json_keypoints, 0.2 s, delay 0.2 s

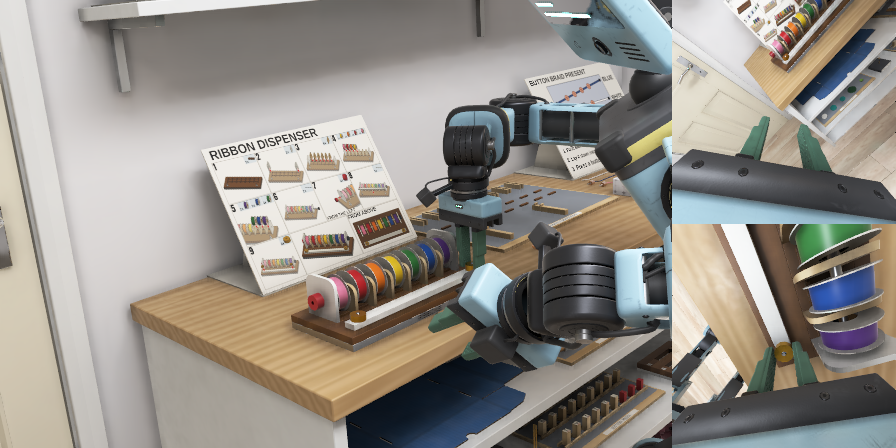R 434 -70 52, -1 0 -100, 80 -60 -1, 24. L 370 448 146, 66 -56 -50, -69 -18 -71, 40. Base. Camera 218 1256 523, 32 -91 -28, -95 -31 -8
{"right": {"points": [435.0, -70.7, 171.8, 416.7, -56.9, 51.9, 452.1, -83.8, 51.7]}, "left": {"points": [291.1, 514.7, 206.4, 349.7, 442.2, 125.1, 391.0, 452.8, 167.6]}, "base": [0.0, 0.0, 0.000]}

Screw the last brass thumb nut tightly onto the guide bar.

{"right": {"points": [436.7, -70.5, 171.8, 434.2, -54.0, 51.9, 436.7, -86.0, 51.7]}, "left": {"points": [291.4, 514.6, 206.4, 350.0, 442.1, 125.0, 391.2, 452.8, 167.5]}, "base": [0.1, 0.2, 0.000]}
